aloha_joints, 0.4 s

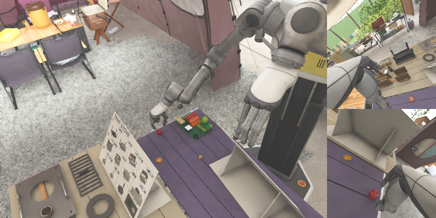R joints -14 38 -8 98 9 -48 44, 453 -535 59, 1 -1 -100, 91 -41 2, 26, tips 14 21 134, 16 79 135, 7 47 80, -11 44 71. L joints 91 44 -59 110 66 -97 80, 659 45 623, 0 0 -100, -100 0 0, 104, tips 9 10 133, 25 -112 135, 6 -113 135, -11 -113 131. Torso joints 841. Base. Camera 1090 191 1057, -51 -54 -67, -68 73 -7
[1.591, 0.776, -1.037, 1.914, 1.160, -1.695, 1.397, 1.00, 0.009, 0.010, 0.133, 0.025, -0.112, 0.135, 0.006, -0.113, 0.135, -0.011, -0.113, 0.131, -0.237, 0.659, -0.146, 1.707, 0.158, -0.835, 0.770, 0.25, 0.014, 0.021, 0.134, 0.016, 0.079, 0.135, 0.007, 0.047, 0.080, -0.011, 0.044, 0.071, 0.841, 0.000, 0.000, 0.000]

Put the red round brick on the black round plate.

[1.591, 0.776, -1.036, 1.915, 1.161, -1.695, 1.398, 1.00, 0.009, 0.010, 0.133, 0.025, -0.112, 0.135, 0.007, -0.113, 0.135, -0.011, -0.113, 0.131, -0.202, 0.614, -0.163, 1.601, 0.129, -0.771, 0.760, 0.20, 0.015, 0.025, 0.134, 0.016, 0.074, 0.135, 0.007, 0.047, 0.079, -0.011, 0.044, 0.071, 0.841, 0.000, 0.000, 0.000]
